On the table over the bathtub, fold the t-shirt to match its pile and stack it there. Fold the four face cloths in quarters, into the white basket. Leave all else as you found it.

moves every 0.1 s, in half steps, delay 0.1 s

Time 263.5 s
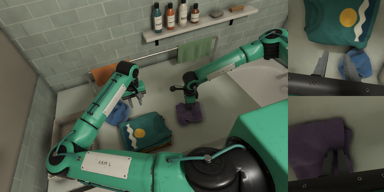C548 R541703399500600500499500600009e628611408 L472658377500600500405500470033e430619295

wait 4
R502504501
hold
R504502500
hold
hold
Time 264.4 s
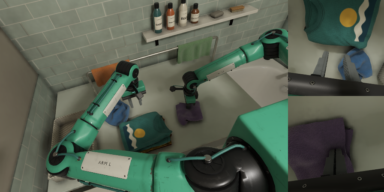C548 R541703399500600500499500600002e628612408 L472658377500600500405500470033e430619295

hold
hold
R503504499
hold
R503502499
hold
hold
hold
R503504499
hold
hold
R503502499
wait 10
R503504499
hold
hold
R503502499
hold
hold
hold
hold
hold
hold
R503504499
hold
hold
hold
R503502499
hold
hold
hold
hold
hold
R503504499
hold
hold
hold
hold
R503502499
hold
hold
R503494499
R503482497
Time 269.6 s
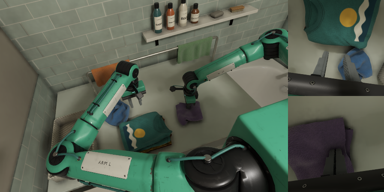C548 R541702399500600500499500600002e628611408 L472658377500600500405500470033e430619295

R503468495502500501500
R502458492
R502454492500500500495
R503458493
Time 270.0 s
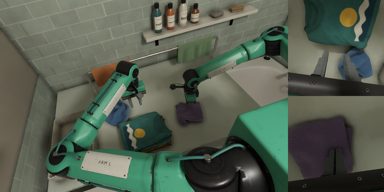C548 R541696398500600501499499600002e629607409 L472658377500600500405500470033e430619295

R503466495
R503476495
R503488495
hold
